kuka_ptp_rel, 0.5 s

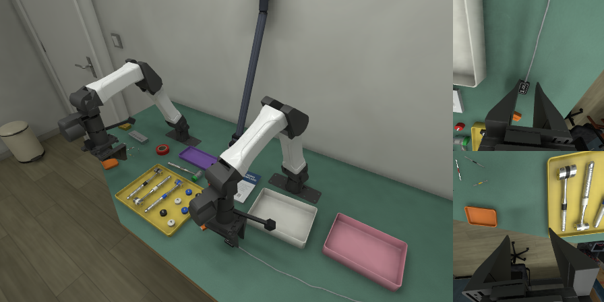R joints 1 24 74 81 90 -2, 398 -298 127, 2 -1 -100, -6 100 -1, 75. L joints 14 19 100 62 92 -71, 395 264 46, 0 3 -100, 100 9 0, 30. Camera 728 481 713, -62 -47 -63, -58 81 -3

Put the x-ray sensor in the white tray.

L: PTP_REL {A1 0.27, A2 0.11, A3 2.87, A4 -2.90, A5 0.00, A6 -5.31}
